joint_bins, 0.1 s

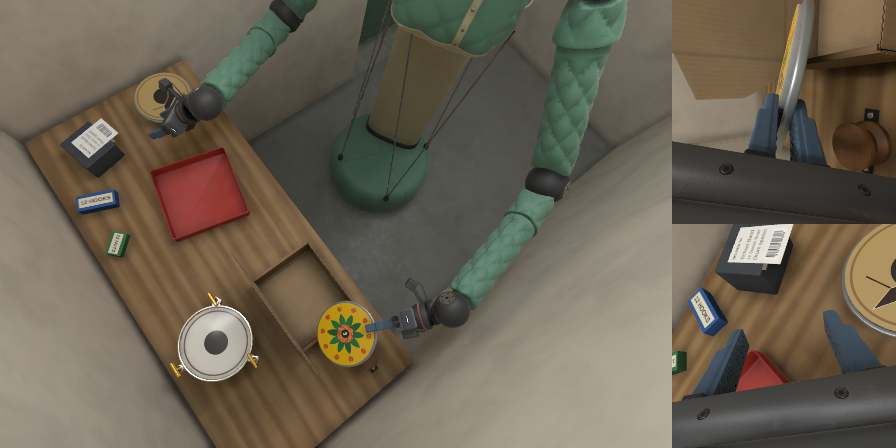R joints -4 26 9 112 -19 -89 -102, 620 -631 962, 28 -72 -64, -96 -19 -21, 70. L joints 26 26 -26 87 74 -47 43, 898 149 975, 54 -73 -43, -23 36 -90, 12. Torso joints 890. Base. Camera 986 -14 2002, -29 -3 -96, -40 91 9

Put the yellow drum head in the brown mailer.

134 131 124 118 134 135 121 162 134 127 122 126 132 116 123 0 128 128 128 128
